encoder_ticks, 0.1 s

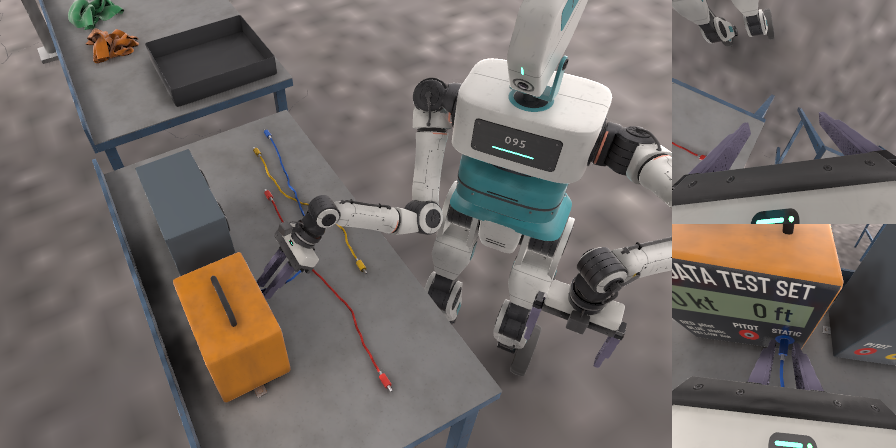R joints 41 -16 35 97 -33 -77 172, 614 -441 930, 58 -39 -72, -56 -83 0, 30. L joints 105 42 -93 84 101 -98 44, 516 242 1041, 0 0 -100, 0 100 0, 128. Torso joints 367. Base. Camera 1212 156 2093, -56 -35 -75, -48 88 -5
2518,1870,2450,3156,1672,1171,4003,30,3242,2521,993,3009,3192,931,2544,128,367,0,0,2048

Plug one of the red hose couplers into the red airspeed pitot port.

2518,1860,2443,3214,1699,1118,3941,30,3242,2520,993,3009,3192,931,2544,128,367,0,0,2048
